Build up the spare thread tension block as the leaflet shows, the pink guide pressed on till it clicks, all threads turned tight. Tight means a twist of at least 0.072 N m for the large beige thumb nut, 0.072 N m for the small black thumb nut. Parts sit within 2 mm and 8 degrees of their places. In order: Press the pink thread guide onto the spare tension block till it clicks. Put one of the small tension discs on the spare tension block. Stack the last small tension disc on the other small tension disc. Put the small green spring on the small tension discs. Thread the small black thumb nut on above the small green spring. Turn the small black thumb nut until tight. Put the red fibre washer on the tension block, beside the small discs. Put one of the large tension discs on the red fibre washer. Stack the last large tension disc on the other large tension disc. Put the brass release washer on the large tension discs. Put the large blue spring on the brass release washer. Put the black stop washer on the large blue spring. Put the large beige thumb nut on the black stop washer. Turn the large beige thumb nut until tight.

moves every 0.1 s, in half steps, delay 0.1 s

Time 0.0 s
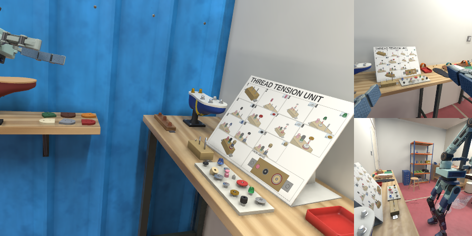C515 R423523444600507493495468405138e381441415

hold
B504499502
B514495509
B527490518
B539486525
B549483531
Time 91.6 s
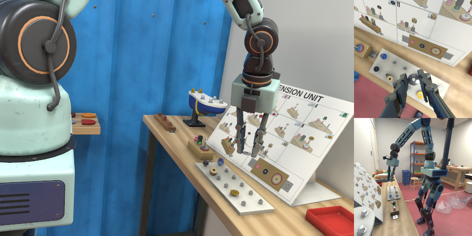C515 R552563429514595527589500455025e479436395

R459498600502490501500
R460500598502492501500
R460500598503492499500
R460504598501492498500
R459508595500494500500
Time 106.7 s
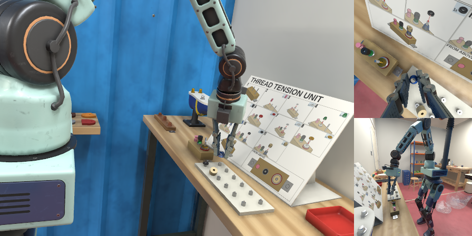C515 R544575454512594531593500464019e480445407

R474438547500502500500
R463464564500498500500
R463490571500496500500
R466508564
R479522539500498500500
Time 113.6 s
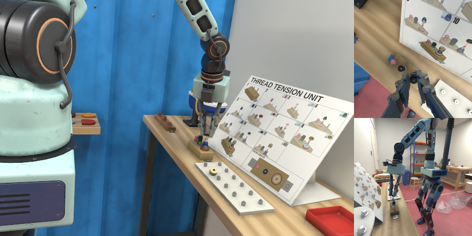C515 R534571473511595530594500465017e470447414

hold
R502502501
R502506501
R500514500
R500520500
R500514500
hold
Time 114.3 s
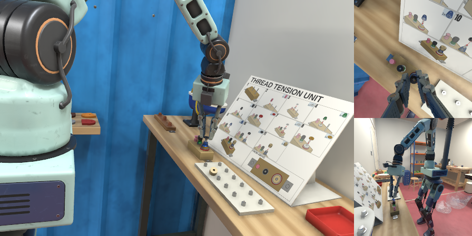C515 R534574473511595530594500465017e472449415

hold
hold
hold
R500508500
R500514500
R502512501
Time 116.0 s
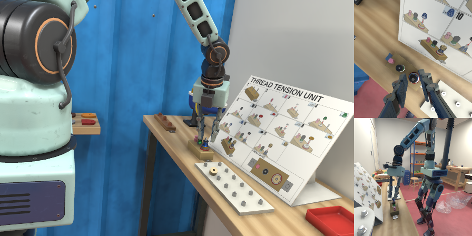C515 R535571471510594531595500468028e472447413

R505476422506476502500
R509488406509472501500e547462428
R510498404512472500500e548470431
R509508403513472499500
R508516407511474498500
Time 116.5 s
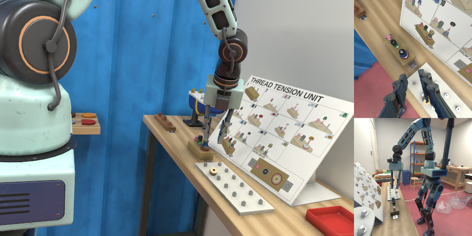C515 R536569447501591541600502492028e484437394

R507530421512476496500
R505542441510478495500
R504544469506486499500
R501536491
R501522498
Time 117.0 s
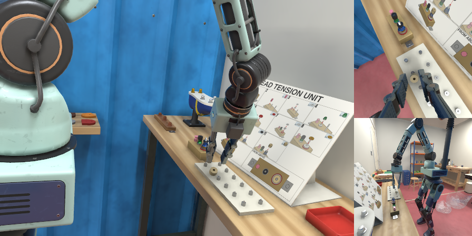C515 R537578434496587548600501507028e496441387

hold
hold
hold
R498502503
R496508502
R496520502
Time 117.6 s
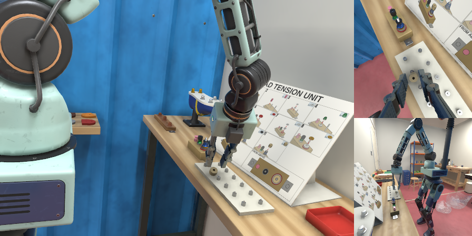C515 R537580434496588548600500507028e497442387

R499530502
R502526501
R501514498
R501504498501500498500
hold
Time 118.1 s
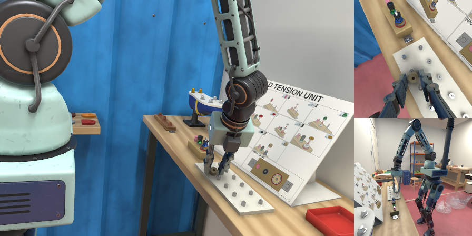C515 R537585434496588548600500507028e501445388

hold
hold
hold
R500500500500500500472
hold
hold
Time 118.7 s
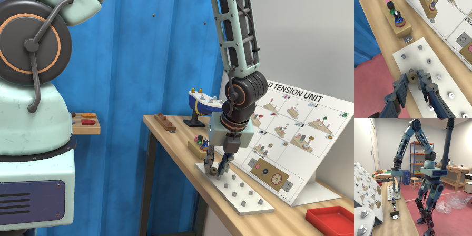C515 R537585434497588548600500507019e501445388

hold
hold
hold
R499496502
R497476501499494497500
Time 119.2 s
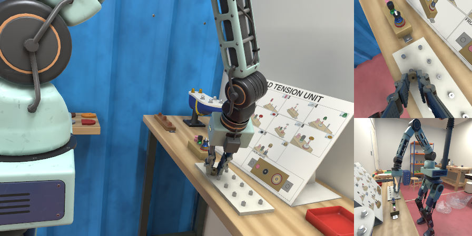C515 R537585434497587548600500507019e501445388

R498456499498480489500
R500456500496454473500
R499468504495428461500
R499476509494416458500
R499476509494412458500
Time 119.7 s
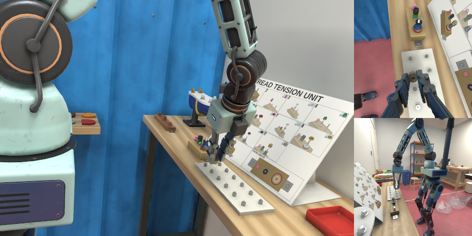C515 R536574435497590543574473562019e493438386

R499476509495412461500e480490501
R500476512495412461500
R499478516495410461500
R498482518495410463500
R499484521494410465500
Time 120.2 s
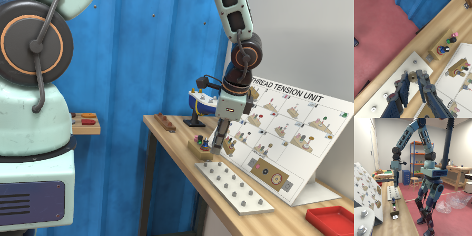C515 R536569439496593536499464593019e489436385

R497486522496410466500
R499486523495410468500
R499488523494408470500
R498492525495406471500
R500494526497408472500
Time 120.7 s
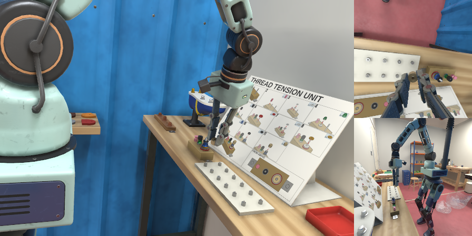C515 R536565445496596528418481555019e489436386

R500496526496408473500
R497496527495408475500e507510514
R497498527494406477500e507510514
R497498527495406478500e511512512
R500500526495406478500
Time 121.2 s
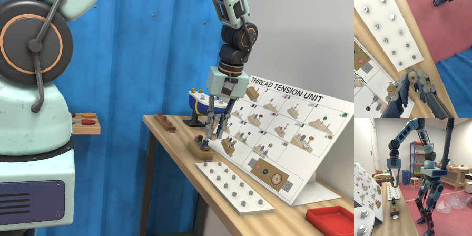C515 R536565453496598520405503469019e492439389

R499500528494404480500
R499498528495404482500
R499500528495404482500
R500500526495404485500
R499500528494404487500
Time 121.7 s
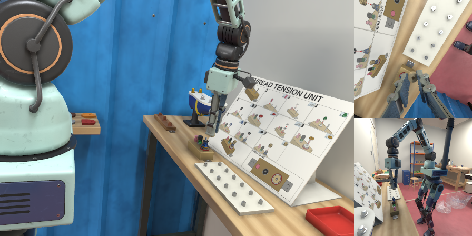C515 R535564461497599511477511403019e497444391

R499502528494404487500
R497502527493402488500
R497502527494402491500
R499504528494404491500
R499506528493404493500e515530522
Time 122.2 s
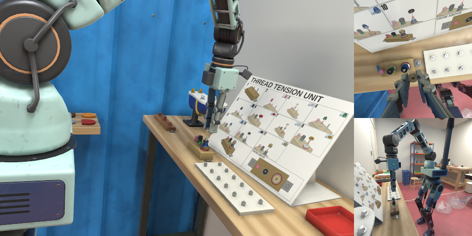C515 R535565468499600504558504419019e503452395

R497508527493408496500e518534519
R499518521495436497500e527538510
R500524514498468499500e526534505
R500516507500488500500e516520501
R499506502
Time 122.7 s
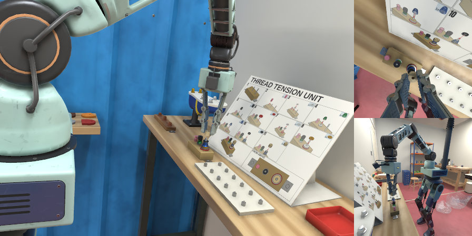C515 R535569473500600500590500457019e509460398

hold
hold
R497502501500500500500
R495506504
R495516504
R499526502
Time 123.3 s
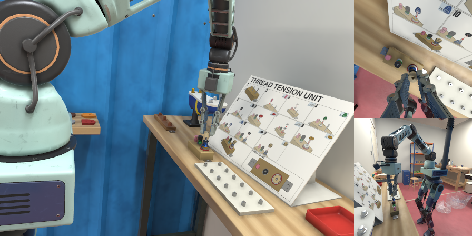C515 R534570473500600500590500457019e509461399

R500520500
hold
hold
R500504500500546500500
R500504500502592501500
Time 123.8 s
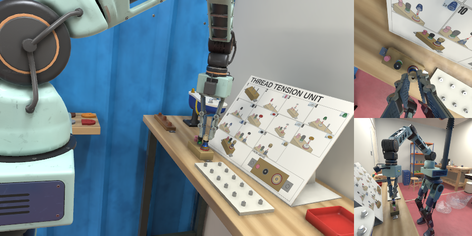C515 R534573473500600500588500453019e508461400

R500504500502608501500
R500504500502612501500
R499504502501612503500
R499504502501612503500
R497504501500610500500
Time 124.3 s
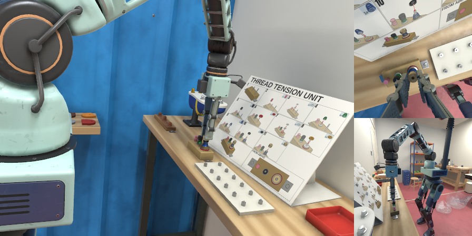C515 R534573473500600500506500400019e502458404

R497504501500612500500
R497504501501612503500
R497504501501612503500
R497504501502610501500
R497504501502610501500
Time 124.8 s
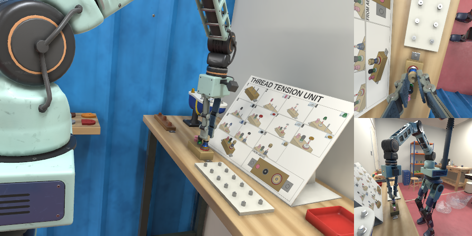C515 R534573473500600500416500445019e495456409

R496504502501612503500e467498524
R496502502501612503500
R496502502499610502500
R496502502501610503500
R496502502501612503500
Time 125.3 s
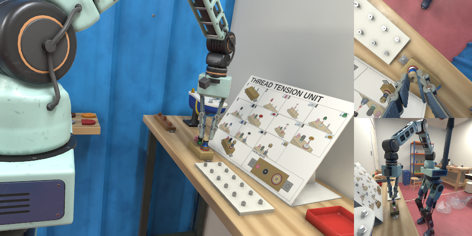C515 R534573473501600500410501545019e487456414

R496502502501612503500
R495502504501610503500
R495502504502610501500
R495502504502610501500
R495502504502610501500
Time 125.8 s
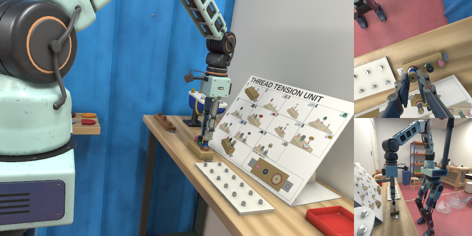C515 R534573473501600500495501600019e480458419

R495502504503610502500
R495502504503612502500e471514522
R495502504501610503500
R495502504501610503500
R495502504502610501500
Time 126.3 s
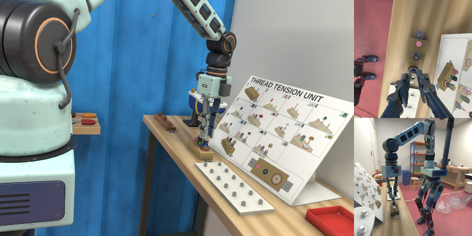C515 R534573473500600500583500555019e473461424

R495504504501612503500
R495504504501610503500
R493502503502602501500
R493502503502562501500
R493502503501522503500
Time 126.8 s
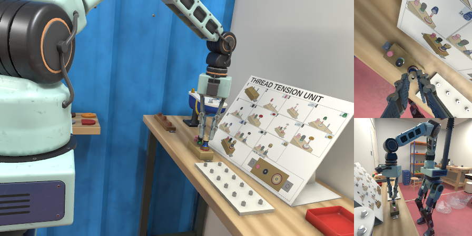C515 R534573473501600500592499461019e468464428

hold
hold
R493502503501498503516
hold
hold
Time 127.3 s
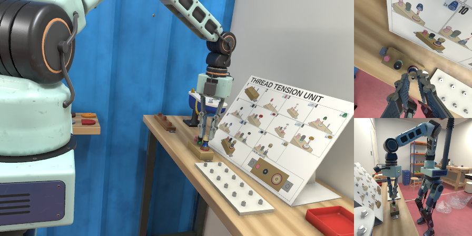C515 R534573473500600500590500457023e468464428

R499502502500500500500
R503500499500494500500
R502500501500454500500
R500500500500412500500e515488488
R500498500501394498500
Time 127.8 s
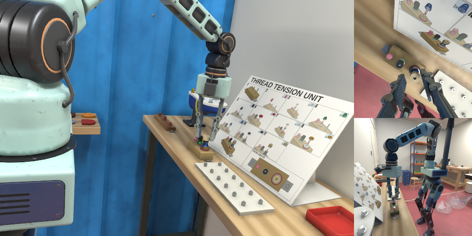C515 R534573473500600500598500480035e470463427

R500498500501390498500
R500500500499392497500
R500500500498392499500
R500500500500388500500
R501498498500390500500
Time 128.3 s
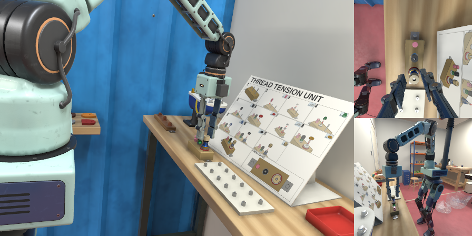C515 R534573473500600500558500582035e476459422

R499498497500392500500
R500500500501392498500e520492484
R502500501501390498500
R500500500498392499500
R501500498498390499500
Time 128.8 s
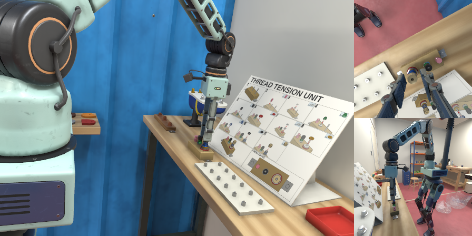C515 R534573473500600500459500591035e483457417

R501500498500390500500
R500500500500390500500
R500500500499392497500
R500500500501390498500
R500500500500390500500
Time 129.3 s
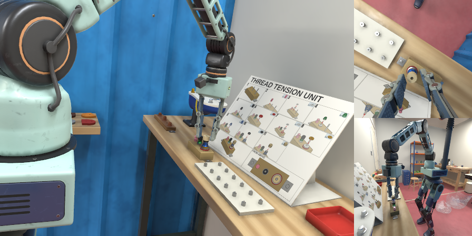C515 R533573473500600500402500519035e490456412

R503500499498392499500
R500500500498392499500
R500500500500390500500
R501500498500390500500
R501500498498390499500
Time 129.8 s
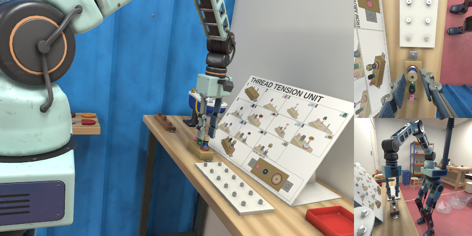C515 R534573473500600500433500425035e498457407

R500500500498390499500e520506487
R500500500500392500500
R500500500500390500500
R500502500500392500500
R500502500500390500500
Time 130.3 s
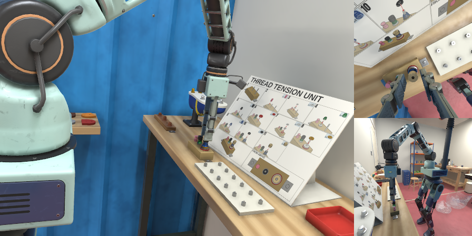C515 R534573473500600500541500409035e505460402

R500500500501390498500
R500500500501398498500
R500500500498436499500
R501500498
R500500500500498500500
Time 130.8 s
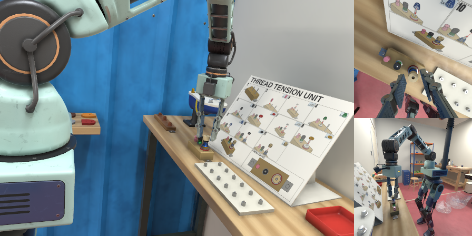C515 R534573473500600500590500457035e509462399

hold
R500500500500500500481
hold
hold
hold
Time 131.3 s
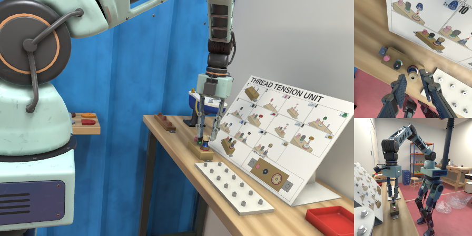C515 R534573473500600500590500457023e509462399

hold
hold
R500500500502508501496
R500500500502546501500
R499500502502588501500
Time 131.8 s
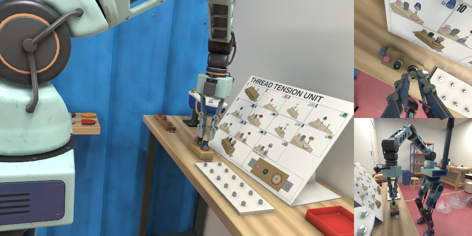C515 R534573473500600500583500444019e509461399

R499500502500606500500
R499500502500608500500
R499500502502610501500
R499500502502610501500
R499500502502610501500e470490521
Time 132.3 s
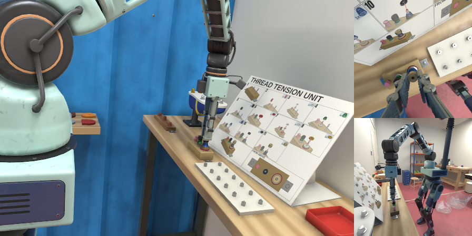C515 R534573473500600500494500400019e502458404

R499500502502608501500
R499500502502610501500
R499500502501610503500
R497500501501610503500
R497500501500608500500
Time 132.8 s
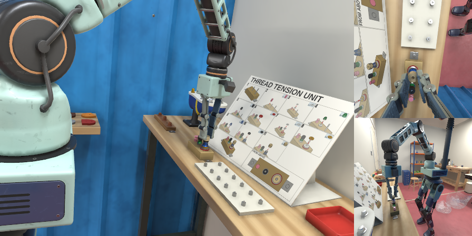C515 R534573473500600500411500455019e495456409

R497500501500610500500
R497500501499608502500
R497500501501608503500
R496500502501610503500
R496500502502608501500e469502522
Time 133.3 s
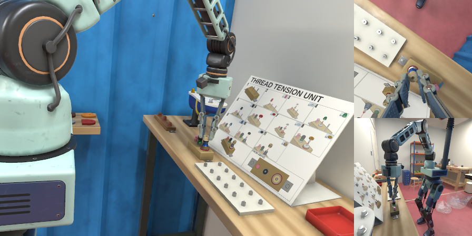C515 R534573473500600500423500563019e488456414

R494500501502608501500
R494500501501608503500
R494502501501610503500
R494502501501610503500
R493502503501608503500
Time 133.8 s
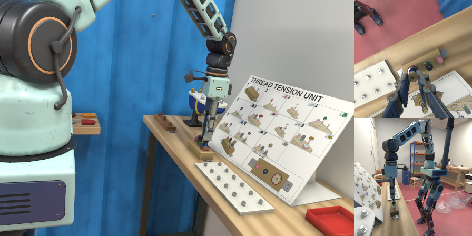C515 R534573473501600500505500600019e480458419

R493502503501610503500
R493502503501608503500
R493502503501608503500
R493502503501608503500e470518524
R493502503501610503500
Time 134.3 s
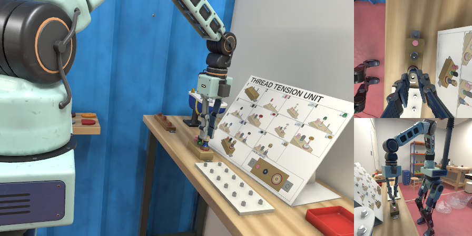C515 R534573473500600500589500545019e473461424

R492502505499610502500
R492502505499608502500
R492502505501602503500
R493502503501562503500
hold
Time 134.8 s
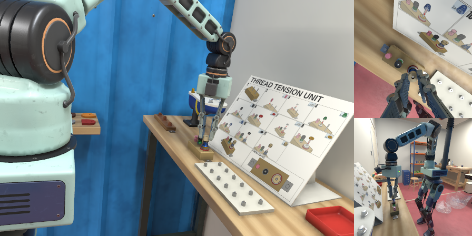C515 R534573473501600500590499457019e467465429

R495502504502502501500
hold
hold
R495502504499498502516
hold
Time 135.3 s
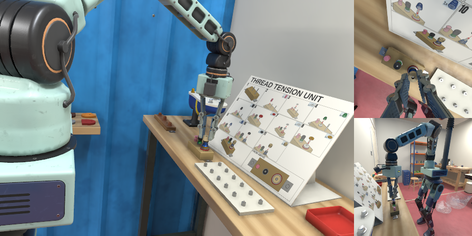C515 R534573473501600500590499457019e467465429

hold
hold
R499502497502492501500
R499502497500454500500
R501500498501412498500
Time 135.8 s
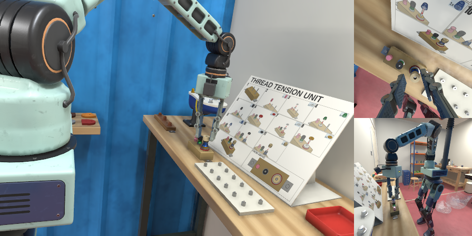C515 R533574473500600500598500480035e468464428

R502500501501394498500
R500498500498390499500
R500498500498390499500
R500500500500390500500
R501500498501390498500e522488485
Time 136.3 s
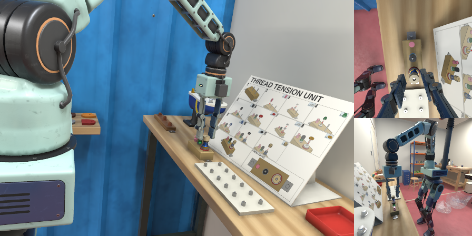C515 R533574473500600500574500568035e475460423

R503500499501390498500
R500500500500390500500
R500500500498390499500
R500498500498390499500
R500498500500390500500
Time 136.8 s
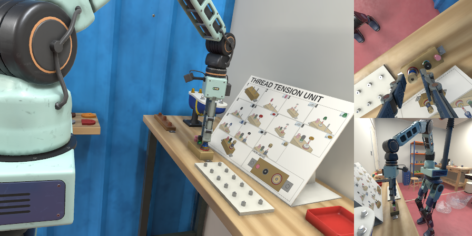C515 R533574473500600500478501598035e482457418

R501500498500390500500
R501500498501390498500
R500500500501390498500
R500500500498392499500
R500500500498392499500
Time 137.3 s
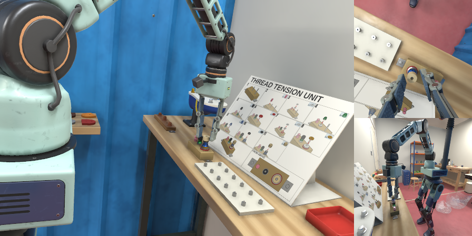C515 R534573473500600500404500529035e489456413

R500500500500392500500
R501500498500390500500e522502485
R501500498498390499500
R499500502498392499500
R502500501500390500500
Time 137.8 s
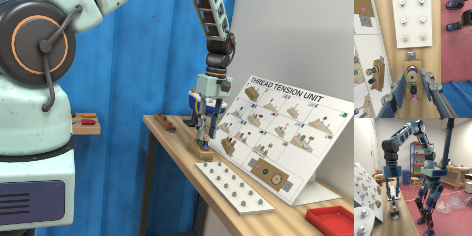C515 R533573473500600500426500433035e496457408

R501502498500390500500
R501502498501390498500
R500500500501392498500
R500498500498392499500
R500500500498392499500
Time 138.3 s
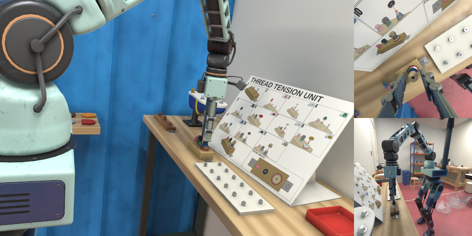C515 R534573473500600500522500402035e503459403

R500502500500392500500
R501500498500390500500
R500500500498398499500
R500500500498436499500
R500500500500478500500
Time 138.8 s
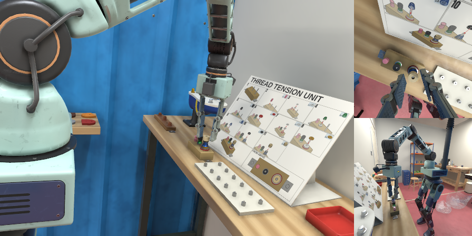C515 R534573473500600500590500456035e509462399

hold
hold
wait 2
R500500500500500500480
hold
hold
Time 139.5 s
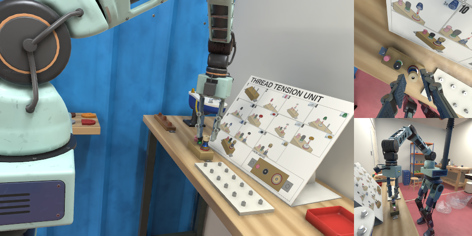C515 R534573473500600500590500457031e510462399

hold
hold
hold
R500500500500526500500
R500500500502570501500
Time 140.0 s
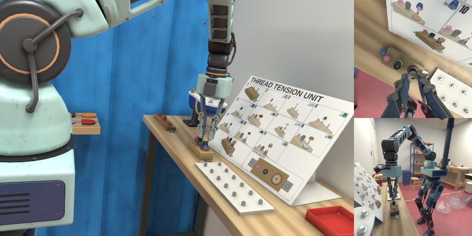C515 R534573473500600500587500450019e509462399

R500500500502598501500
R499500502500608500500
R499500502500608500500
R499500502500608500500
R499500502502610501500
